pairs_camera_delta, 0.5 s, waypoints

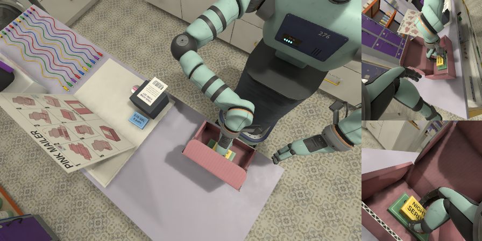R 156 119 694, 10 33 94, -55 80 -22, 39, tips 14 12 104, 18 64 105, 3 64 105. L 325 101 526, 14 50 85, 97 -23 -3, 81, tips 13 11 103, 18 -89 104, 3 -90 105. Base. Camera 1591, -9 -33 -94

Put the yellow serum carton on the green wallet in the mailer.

R: position x=+0 y=+2 z=+6 rotation rx=-0.2 ry=+0.0 rz=+0.0 grip=-15 thumb thumb_x=+1 thumb_y=+10 thumb_z=-1 index index_x=+0 index_y=-7 index_z=-1 middle middle_x=+0 middle_y=-3 middle_z=-1 | L: position x=+0 y=+0 z=+0 thumb thumb_x=+1 thumb_y=-1 thumb_z=+0 index index_x=+0 index_y=-1 index_z=+0 middle middle_x=-1 middle_y=+1 middle_z=+0 | base forward=+0 left=+0 turn_left=+0.0
